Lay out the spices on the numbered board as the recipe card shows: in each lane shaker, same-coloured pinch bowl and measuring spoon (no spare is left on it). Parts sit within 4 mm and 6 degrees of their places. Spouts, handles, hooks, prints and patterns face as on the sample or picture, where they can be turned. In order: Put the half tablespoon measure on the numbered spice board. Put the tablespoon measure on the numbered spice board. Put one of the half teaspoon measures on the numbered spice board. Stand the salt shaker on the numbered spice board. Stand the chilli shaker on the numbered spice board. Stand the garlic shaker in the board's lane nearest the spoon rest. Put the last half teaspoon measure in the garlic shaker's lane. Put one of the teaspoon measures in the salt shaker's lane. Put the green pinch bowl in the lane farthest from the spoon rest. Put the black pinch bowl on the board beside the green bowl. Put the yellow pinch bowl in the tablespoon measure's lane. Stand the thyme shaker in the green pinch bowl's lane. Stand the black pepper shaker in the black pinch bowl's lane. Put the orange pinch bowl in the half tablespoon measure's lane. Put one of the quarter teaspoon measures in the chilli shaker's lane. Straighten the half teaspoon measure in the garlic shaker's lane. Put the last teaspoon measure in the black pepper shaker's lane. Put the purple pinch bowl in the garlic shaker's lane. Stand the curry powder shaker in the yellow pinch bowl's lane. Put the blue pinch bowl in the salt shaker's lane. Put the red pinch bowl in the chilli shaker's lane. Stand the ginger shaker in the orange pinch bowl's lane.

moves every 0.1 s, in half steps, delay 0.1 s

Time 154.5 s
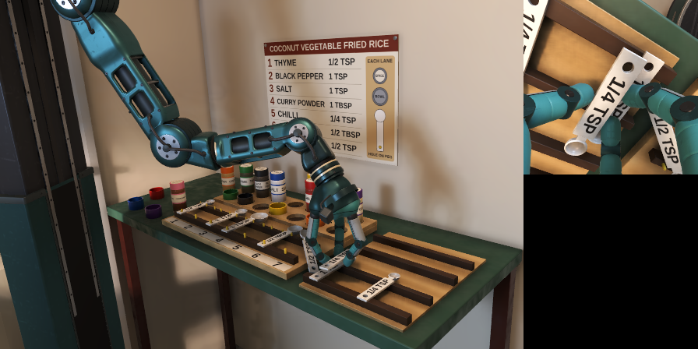C516 R524609463501600499432501573027t500475651i517510653m483510652e449554492

R423484601500500500500t500501505
R419488602499500498500t500503502i500500499
R419492604t500504499m500500499
R419496604500500500500t500503495i500500501m500500497
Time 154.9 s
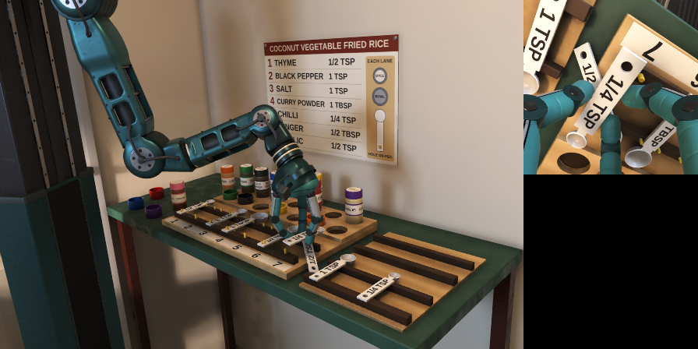C516 R507605485503600497432504573027t500474656i517510652m483510654e432561501

R423500601498500501500t500498495
R426504596498500501500t500494495i499500502m501500497
R438512580500500500500t500497495
R452522562t500500498i499500500m501500500
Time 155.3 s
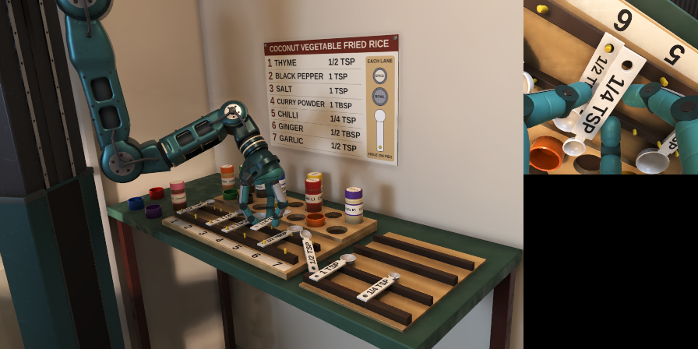C516 R491605506504600496432506573029t500471650i517510653m483510650e416564503

R471528539t500503502m500500502
R488526518500500500500i500500499
R497514505t500502503
Rm500500501
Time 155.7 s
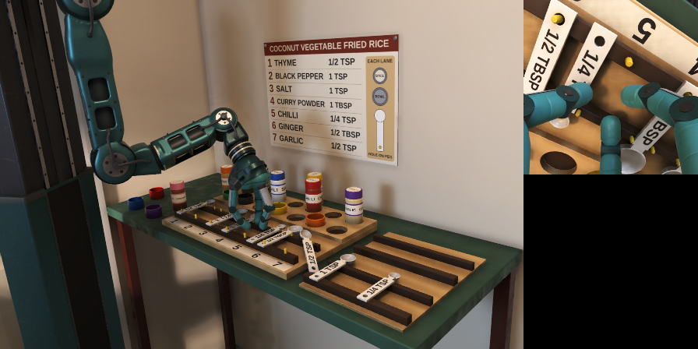C516 R485610513504600495432506573027t500474651i517510653m483510652e411564502

hold
Rt500497500
hold
hold
hold
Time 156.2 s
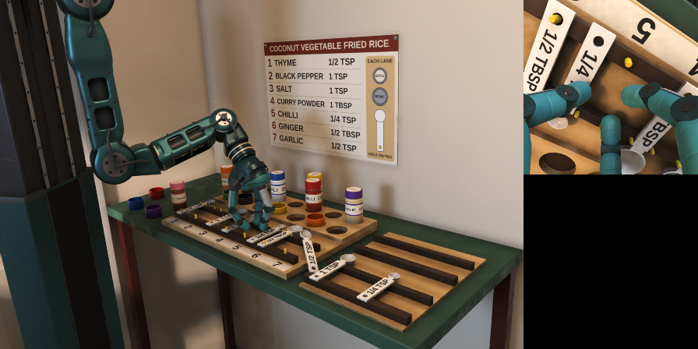C516 R485610513504600496432506573029t500471652i517510653m483510653e411564502

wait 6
R505502495501500502500
R509502487503500503500
R512502484505502505500
R513502486505500505500
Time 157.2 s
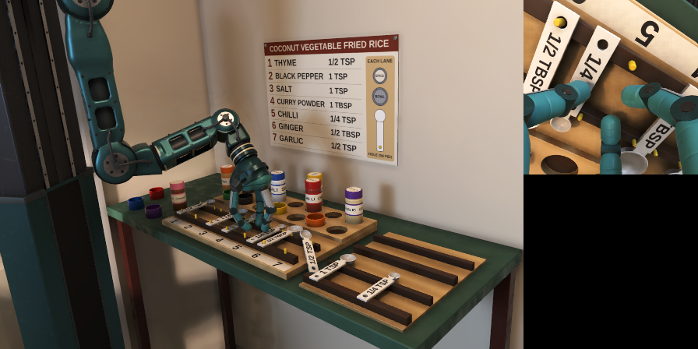C516 R486611511503600497432504573029t500471652i517510653m483510653e412564502

R513504488
R510508489501500502500
R503510495501504502500
R499508502
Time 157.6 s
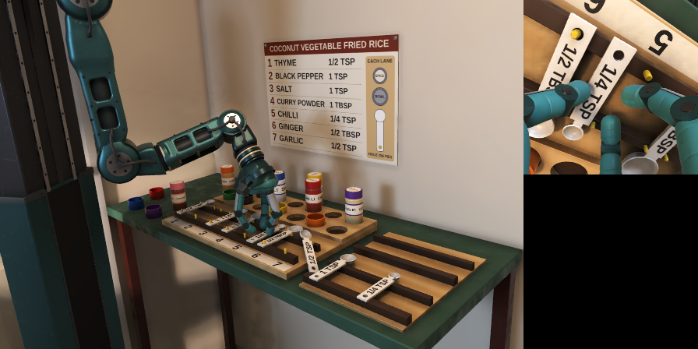C516 R489612509500600499432500574029t500471652i517510653m483510653e414564503

R497504503500502500500
hold
hold
hold
